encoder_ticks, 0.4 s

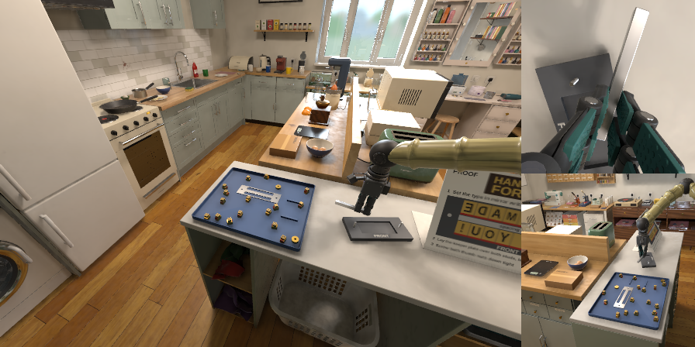R joints 134 57 34 112 -74 -67 -20, 670 -386 963, 0 0 -100, 87 -49 0, 12. Torso joints 642. Base. Camera 138 -2 1507, 81 0 -59, -1 -100 0
3570,2695,2434,3321,1202,1291,1817,12,642,0,0,2048

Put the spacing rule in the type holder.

3603,2775,2416,3321,1171,1243,1540,7,642,0,0,2048
